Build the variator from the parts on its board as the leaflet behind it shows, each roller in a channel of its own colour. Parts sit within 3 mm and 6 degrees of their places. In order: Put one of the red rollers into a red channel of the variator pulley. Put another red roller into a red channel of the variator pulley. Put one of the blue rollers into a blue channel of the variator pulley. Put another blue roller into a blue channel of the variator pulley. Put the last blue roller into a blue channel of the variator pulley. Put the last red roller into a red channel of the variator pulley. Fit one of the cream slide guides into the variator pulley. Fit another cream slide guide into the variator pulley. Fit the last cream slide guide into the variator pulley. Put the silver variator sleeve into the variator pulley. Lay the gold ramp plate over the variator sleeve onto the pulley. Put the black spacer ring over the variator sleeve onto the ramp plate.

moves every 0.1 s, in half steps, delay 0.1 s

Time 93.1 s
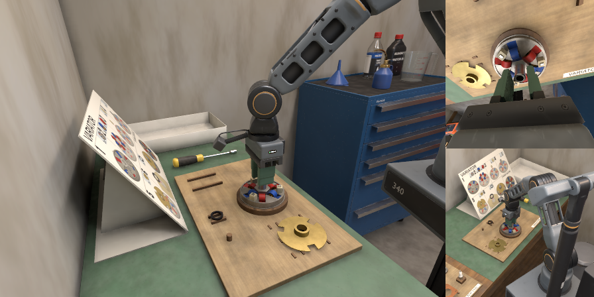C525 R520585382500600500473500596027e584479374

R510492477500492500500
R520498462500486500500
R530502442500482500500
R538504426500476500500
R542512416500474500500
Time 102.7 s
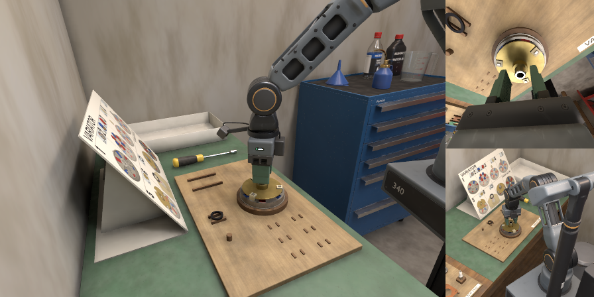C525 R520583382500600500527500596037e585478374

R468498480
R447502467
R432504457500498500500
R423514452
R420526453499496502500
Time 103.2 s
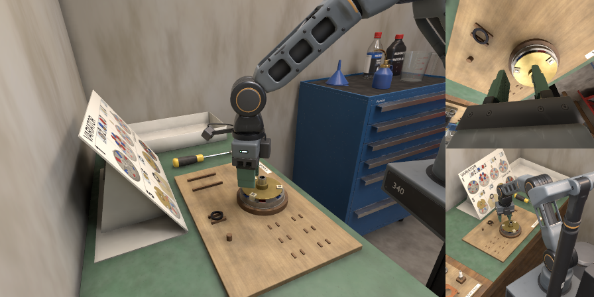C525 R509582376500600500527500596043e579483371

R429534457
R443536466
R464532477
R481526488
R492516497
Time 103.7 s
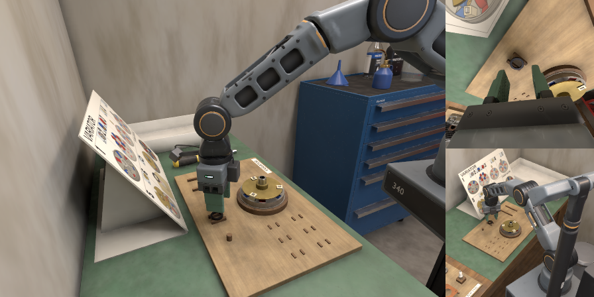C525 R493590366500600500525500597043e567498367

hold
R500502500
hold
hold
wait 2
R500504500
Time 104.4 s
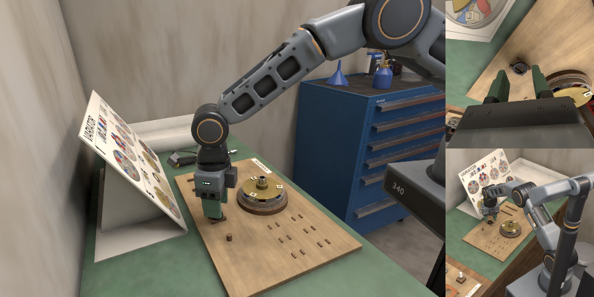C525 R492593365500600500525500597043e566499367

R500510500
R500518500
R500524500
R500522500
R500514500
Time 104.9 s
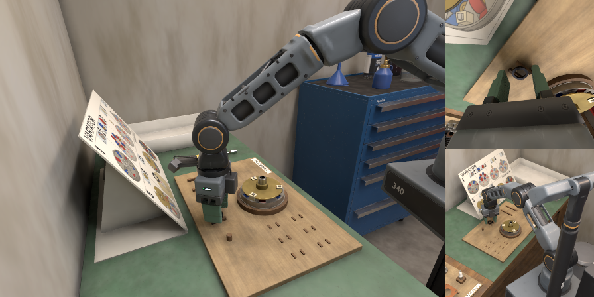C525 R492597365500600500525500597043e565501367

hold
hold
R500500500500500500482
hold
hold
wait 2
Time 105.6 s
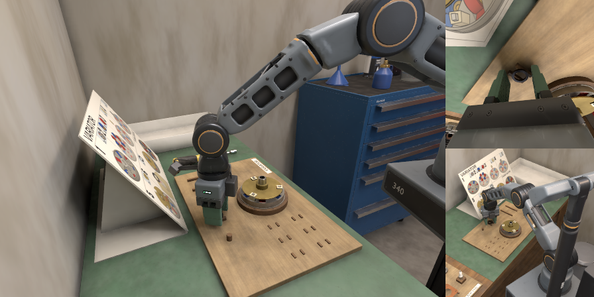C525 R492598365500600500525500597037e564502367

hold
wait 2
R502490501500500500496
R505478504
R517460511
R532446520
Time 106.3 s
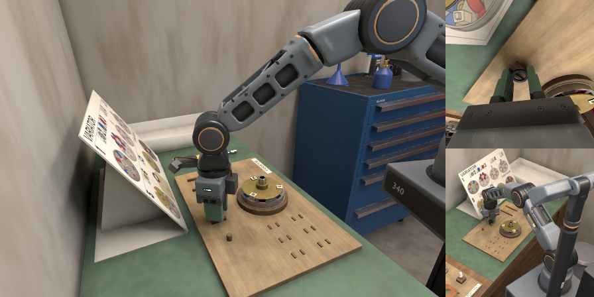C525 R493595366500600500525500597028e566498367

R551438532
R566442542
R575458546
R580476547
R572494544501500498500
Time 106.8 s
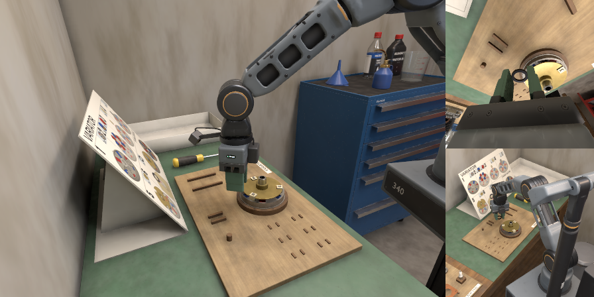C525 R508581375499600499525501597028e580482372

R560504537
R539508525
R523506513
hold
R503502502
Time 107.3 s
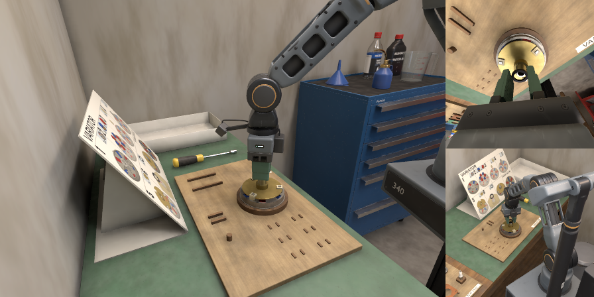C525 R520582382500600500525500597028e586478374

hold
R500500500
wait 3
R500502500
R498504499
R498510499
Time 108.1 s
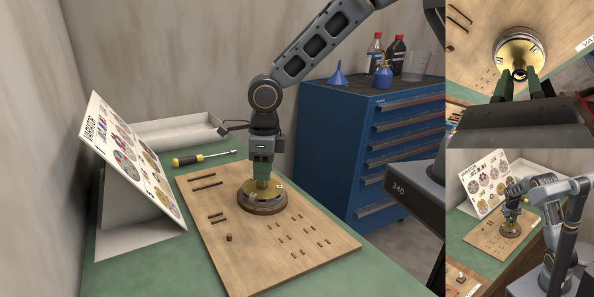C525 R520582382500600500525500597028e586478374

R498512499
R500510500
R500508500
hold
hold
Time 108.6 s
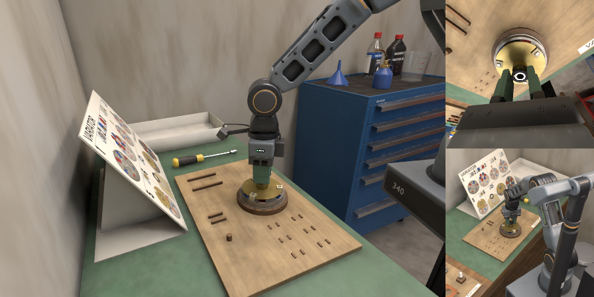C525 R520585382500600500525500597028e584479374

hold
R500500500
R500504500
R500508500
R500512500
R500510500
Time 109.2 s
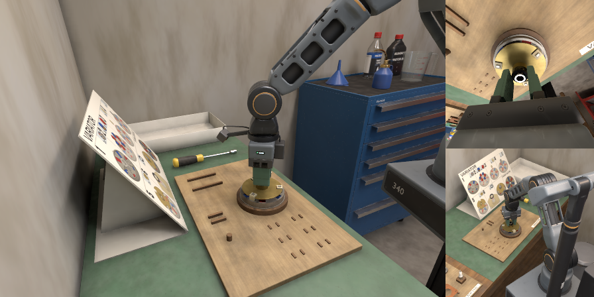C525 R520586382500600500525500597028e584479374

R500506500500500500510
R500502500500500500507
hold
hold
hold
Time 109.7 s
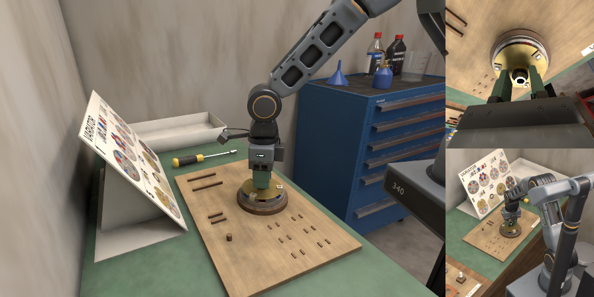C525 R520587382500600500525500597035e583480374

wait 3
R500490500
R502476501
R504456501
R511442499500500500535
R522432497
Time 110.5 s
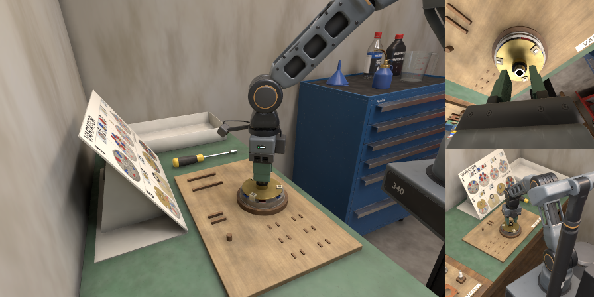C525 R521581382500600500525500597035e586478374

R531432496
R539440495
R542450495
R536468496
R527486498
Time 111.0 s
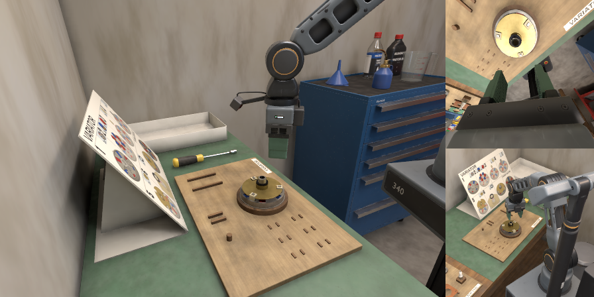C525 R530565381500600500525500597057e600469372

R514500498
R506504499
hold
hold
hold
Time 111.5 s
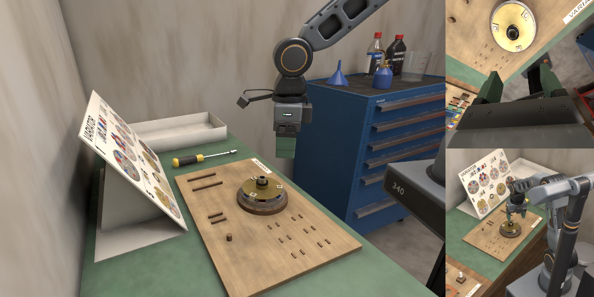C525 R533565381500600500525500597070e603468372

hold
hold
hold
hold
hold
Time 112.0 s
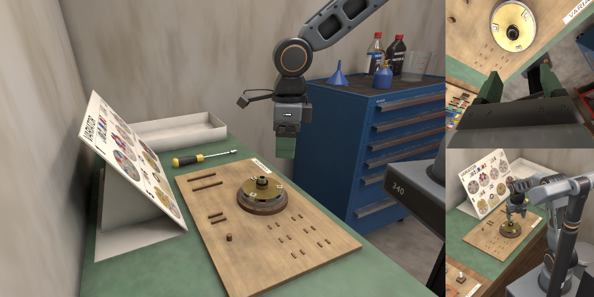C525 R532565381500600500525500597070e603468372

hold
hold
hold
hold
hold
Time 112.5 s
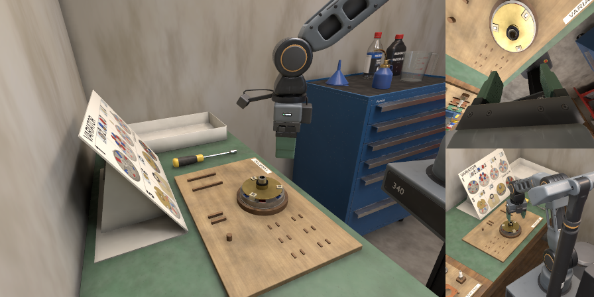C525 R532565381500600500525500597070e603468372

done
